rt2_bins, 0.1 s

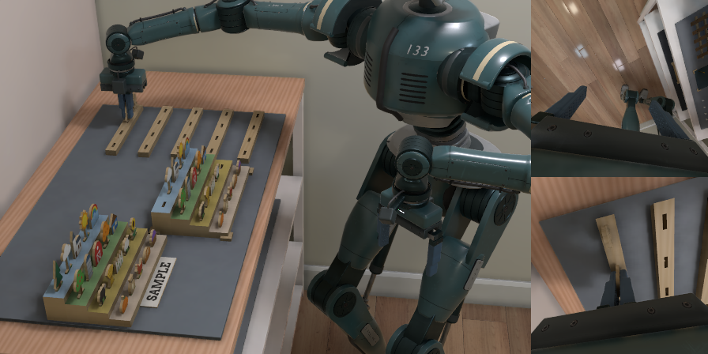R 380 -692 47, 0 0 -100, -66 75 1, 4. L 369 282 130, 0 0 -100, 0 -100 0, 110. Base. Camera 1393 1149 1129, -53 -66 -53, -77 64 -2

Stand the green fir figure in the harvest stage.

0 128 128 130 128 128 128 255 128 128 128 128 128 128 0 128 128 128
